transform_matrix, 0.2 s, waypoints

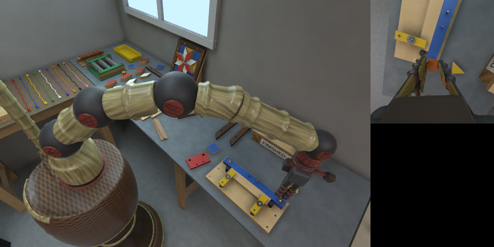R 500 -631 114, 0 0 -100, 96 27 1, 29. Base. Camera 3 -594 820, 51 48 -71, 68 -74 -1
matrix: -0.271 0.963 0.005 0.500 0.963 0.271 0.005 -0.631 0.003 0.006 -1.000 0.114; gripper: 0.029
base: 0.000 0.000 0.000

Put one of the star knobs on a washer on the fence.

matrix: -0.280 0.960 0.008 0.499 0.960 0.280 -0.007 -0.647 -0.009 0.006 -1.000 0.103; gripper: 0.019
